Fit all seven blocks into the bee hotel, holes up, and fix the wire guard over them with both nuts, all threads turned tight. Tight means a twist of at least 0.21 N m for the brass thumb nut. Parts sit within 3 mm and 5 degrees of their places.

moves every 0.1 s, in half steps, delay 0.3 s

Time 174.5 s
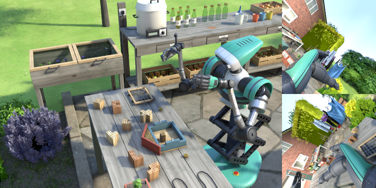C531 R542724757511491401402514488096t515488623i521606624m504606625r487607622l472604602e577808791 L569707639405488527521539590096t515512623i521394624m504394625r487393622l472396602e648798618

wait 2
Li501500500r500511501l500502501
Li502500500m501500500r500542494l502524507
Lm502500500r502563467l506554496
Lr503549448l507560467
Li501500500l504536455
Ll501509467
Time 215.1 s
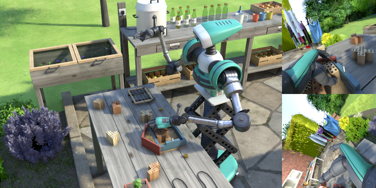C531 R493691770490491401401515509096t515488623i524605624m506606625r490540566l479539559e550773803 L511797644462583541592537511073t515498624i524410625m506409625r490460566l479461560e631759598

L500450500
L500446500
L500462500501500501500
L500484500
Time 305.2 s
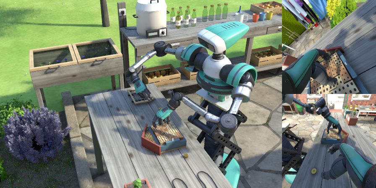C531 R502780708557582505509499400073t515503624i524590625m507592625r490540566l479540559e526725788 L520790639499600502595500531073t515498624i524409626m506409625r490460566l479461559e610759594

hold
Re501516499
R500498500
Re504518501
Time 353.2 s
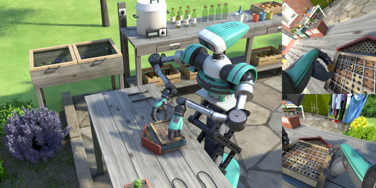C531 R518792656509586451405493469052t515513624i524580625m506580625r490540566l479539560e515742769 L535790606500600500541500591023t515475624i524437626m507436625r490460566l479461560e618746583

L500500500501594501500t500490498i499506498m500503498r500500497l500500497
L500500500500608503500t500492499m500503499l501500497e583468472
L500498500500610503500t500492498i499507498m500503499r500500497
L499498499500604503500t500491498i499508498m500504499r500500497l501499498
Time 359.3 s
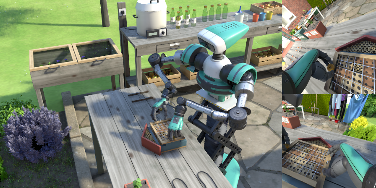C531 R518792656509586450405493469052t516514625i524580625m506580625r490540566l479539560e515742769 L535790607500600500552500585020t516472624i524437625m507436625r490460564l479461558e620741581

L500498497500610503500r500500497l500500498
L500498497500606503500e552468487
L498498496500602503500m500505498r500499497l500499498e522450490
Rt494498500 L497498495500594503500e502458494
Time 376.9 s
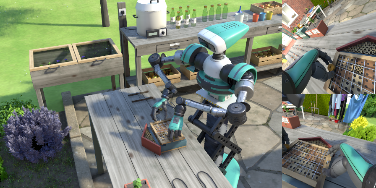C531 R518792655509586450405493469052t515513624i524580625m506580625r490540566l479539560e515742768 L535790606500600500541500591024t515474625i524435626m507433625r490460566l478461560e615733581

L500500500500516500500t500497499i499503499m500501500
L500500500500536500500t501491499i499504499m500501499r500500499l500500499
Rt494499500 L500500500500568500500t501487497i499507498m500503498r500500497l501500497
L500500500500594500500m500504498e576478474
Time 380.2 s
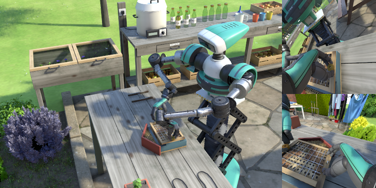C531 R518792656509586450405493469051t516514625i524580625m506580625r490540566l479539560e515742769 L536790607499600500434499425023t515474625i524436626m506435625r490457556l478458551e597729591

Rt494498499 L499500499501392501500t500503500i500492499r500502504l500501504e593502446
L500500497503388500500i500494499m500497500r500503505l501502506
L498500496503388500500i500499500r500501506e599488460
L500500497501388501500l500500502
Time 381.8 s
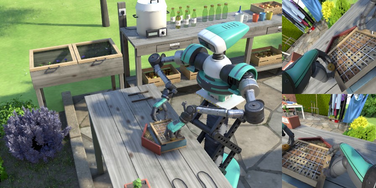C531 R518792655509586451405492469052t515513624i524580625m506580625r490540566l479539560e515742768 L536790606500600501594500535034t515478625i523429626m506429626r490460566l479461560e633728575

L499502499499424499500e432506523
L500502500497452497500
L500500497499478499500
hold
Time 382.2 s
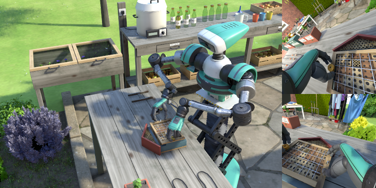C531 R518792655509586450405493469052t516513624i524580625m506580625r490540566l479539560e515742768 L535790607499600501550500587034t515478625i523429626m506429626r490460566l479461560e618732579

hold
L500502500500500497500
hold
hold
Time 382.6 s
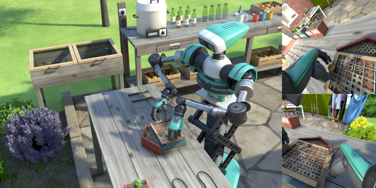C531 R518792655509586450405492469052t516513624i524580625m506580625r490540566l479539560e515742768 L535790606499600500541500591034t515478625i523429626m506429626r490460566l479461560e616732580

Rt494498500 L499502499t500495500i500505500m500505500
L499504499i500506500
Lt500495500i500506500m500506500
Lt500495500i500506500m500506500
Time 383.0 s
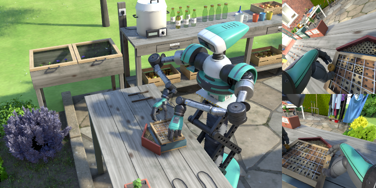C531 R518792655509586450405493469052t516513624i524580625m506580625r490540566l479539560e515742768 L535790606500600500541500591031t515477625i524431626m506430626r490460566l479461560e615732581

Lt501500500i500501500m500506500
L499500499500502500500t500498499i500502499m500501499
L499502499500516500500t501493498i500504498m500502498r500500499l500500499
L500500500500536500500t501490498i499506499m500503498r500500497l500500497e530486487
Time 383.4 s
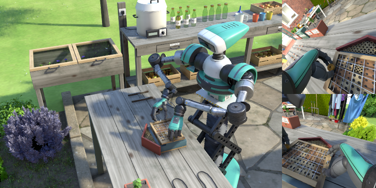C531 R518792655509586450405493469052t516513624i524580625m506580625r490540566l479539560e515742768 L535790606500600500541500591022t515473625i524436626m506436626r490460566l479461560e615732581

L500500500500568500500i499505499l501500497
L499500499501594501500t500491498r500500497
L499500499501608501500t500490498m500504499r500500497l501499498e584480478
L499498499500610503500t500489497i499506498l500500498
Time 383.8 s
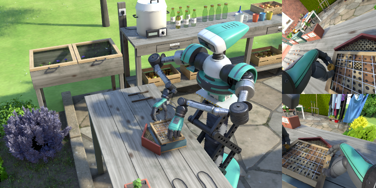C531 R518792655509586450405493469052t516513624i524580625m506580625r490540566l479539560e515742768 L535790606501600500563500577020t516472624i524436626m506437625r490460563l479461557e621730578

L499498499500600503500t500489497i499507498m500505498r500500497l500500498e552474490
L499498499500588503500l500500498
L497498497501582501500t499489497r500499497l500499498
L498498496501580501500
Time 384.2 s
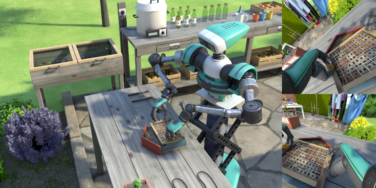C531 R518792655509586450405493469052t516513624i524580625m506580625r490540566l479539560e515742769 L535791607501600499599499513020t516471624i524436626m506437625r490460560l479460555e635726575

L497498495499580501500l500499498
L496498496499582501500r500499499e472512505
L497498497500590500500e457512507
Rt494498499 L497500497500596500500
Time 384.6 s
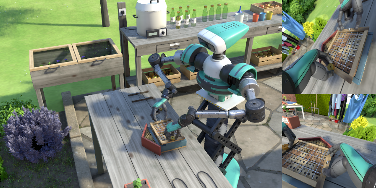C531 R518792656509586450405493469052t516513624i524580625m506580625r490540566l479539560e515742768 L536791607501600499590499456020t516471624i524436626m506437625r490459558l478459552e635725575

L497500497500604500500t498490497i498508498r499499499l500499499
L499500499501610499500e407516530
L499500499500612497500
Rt494498500 L500500500499614499500
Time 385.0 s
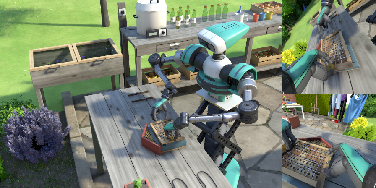C531 R518792655509586450405492469052t516514624i524580625m506580625r490540566l479539560e515742768 L536791607499600499542499409019t516471624i524435626m506436625r490458557l478459551e624729577

L500500500499612499500e403498553
L500500500499604499500
L500500500499578499500
L500500500497550497500
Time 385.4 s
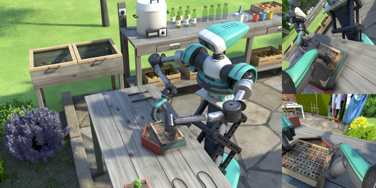C531 R518792655509586450405492469052t516513624i524580625m506580625r490540566l479539560e515742768 L536791607499600500464500407020t515471624i524436626m506436625r490458556l478458551e604730586

L500500500497524497500
Rt493499500
Rt493499501
hold
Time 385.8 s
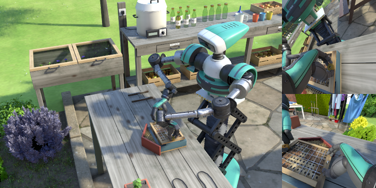C531 R518792655509586450405493469052t516513624i524580625m506580625r490540566l479539560e515742768 L536790607499600500431499428020t515471624i524436626m506436625r490458556l478458551e596730592

Lt500493499i499505499m500503499r500499500
L499498499t500498500i500501500m500501500r500499500
L499498499500496500500t500501500i500499500m500499500r500501500
L499498499500482500500i500498500m500498500r500501500e511494491
L499498499503460500500t500502500i500498500m500498500
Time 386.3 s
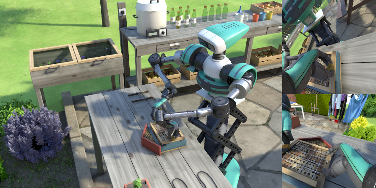C531 R518792656509586450405493469051t516514625i524580625m506580625r490540566l479539560e515742768 L536790607500600500430500428021t514472625i524436626m506436625r490457556l478458551e596730592

L499498499503428500500t500502500i500498500m500497500
L498500496500402500500t500505500i500494500m500495500r500501502l500501501e576504450
L498500496500390500500t500503500i500495500r500501506l501502505
Rt494499499 L498498496501388501500t501502500i500497499l500501503e602494451
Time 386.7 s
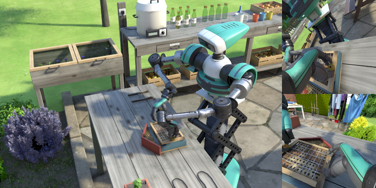C531 R518792656509586450405493469052t516514625i524580625m506580625r490540566l479539560e515742768 L535790607500600500453500412026t514474624i524433626m506434625r490458556l478458551e601730588

L499498499503386503500i500500499l501501505
Rt494498499 L499498499503388503500r500500502l501501504
L499498499503396503500r500500502e581476478
L499498499501402501500r500500502l500501502
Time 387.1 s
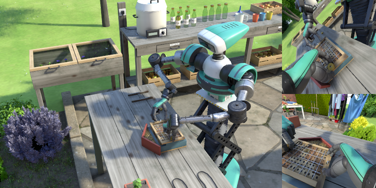C531 R518792655509586450405493469052t515513624i524580625m506580625r490540566l479539560e515742768 L535790606500600499530499405033t515477624i524429625m506430625r490459562l478460555e620729578

L500500500501410501500r500500502l500500502
L500500503503418500500r500500502
L500500503503422500500
L500500503501420499500e511520499
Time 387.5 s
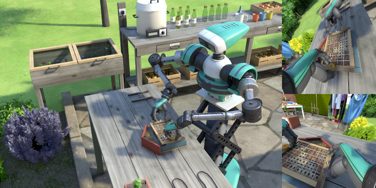C531 R518792655509586450405492469052t516513624i524580625m506580625r490540566l479539560e515742768 L535790606500600499585499448033t515477624i524429625m506430625r490460565l479461559e634724575

L499500501501416499500e503552503
L499502499500406500500
L497502497500396500500
Rt494499500 L496502499500388500500
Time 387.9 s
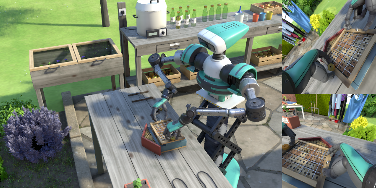C531 R518792655509586450405493469052t516513624i524580625m506580625r490540566l479539560e515742768 L536790607501600500600499503033t515477624i524429625m506430625r490460566l479461560e636727575

L496502499500386497500
Rt494499501 L499502499500402497500e417516525
L500502500500430497500e432500523
L501500499497460497500
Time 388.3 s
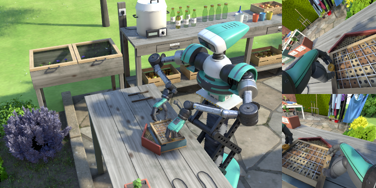C531 R519792655509586450405492469052t516514624i524580625m506580625r490540566l479539560e515742768 L535790606499600501570500572033t515477624i524429625m506430625r490460566l479461560e624733578

L501500499497482497500
hold
L499502499501500499500
hold
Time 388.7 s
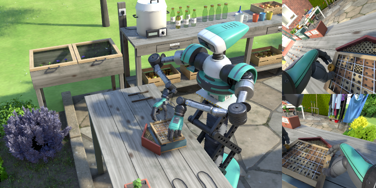C531 R518792656509586450405493469051t516514625i524580625m506580625r490540566l479539560e515742768 L535790606500600499541501591033t515477624i524429625m506430625r490460566l479461560e615733581

hold
Rt494498499 L499502499t500495500i500504500m500505500
L497504497
Lt500495500i500504500m500505500
L499502499t500501500i500504500m500505500
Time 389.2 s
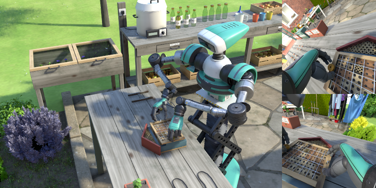C531 R518792656509586450405493469051t516514625i524580625m506580625r490540566l479539560e515742769 L535790606500600500541500591032t515477624i524429625m506430625r490460566l479461560e615733581

Rt494498500 Lt500500499i500504500m500505500
L499502499500504500500i500504500m500505500
L499502499500522500500i500504500m500500499
L499500501500546500500t500500501i500504500
